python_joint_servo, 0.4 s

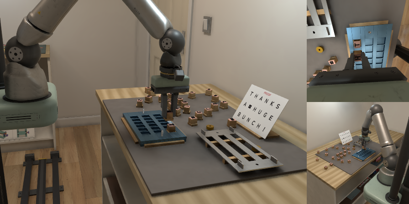R joints 22 35 -17 100 14 46 44, 477 -297 75, 0 0 -100, -100 0 0, 19. Torso joints 521. Base. Camera 140 -1156 411, 30 90 -31, 95 -30 3
arm.servo_j([0.376, 0.616, -0.297, 1.753, 0.244, 0.808, 0.774])
arm.gripper.move(0.019)
torso.move(0.521)
base.move(0.000, 0.000, 0.000)

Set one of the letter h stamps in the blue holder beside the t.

arm.servo_j([0.368, 0.637, -0.302, 1.747, 0.243, 0.803, 0.790])
arm.gripper.move(0.000)
